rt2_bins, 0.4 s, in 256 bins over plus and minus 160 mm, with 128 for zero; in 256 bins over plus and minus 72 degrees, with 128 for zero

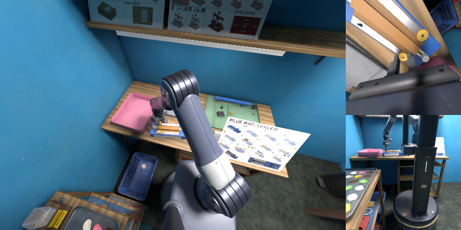R 404 365 867, 1 0 -100, -90 43 -1, 22. Base. Head 14 56. Camera 10 173 1605, 54 13 -83, 24 -97 0

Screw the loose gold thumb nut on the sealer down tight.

0 128 128 128 128 129 37 255 128 128 128 128 128
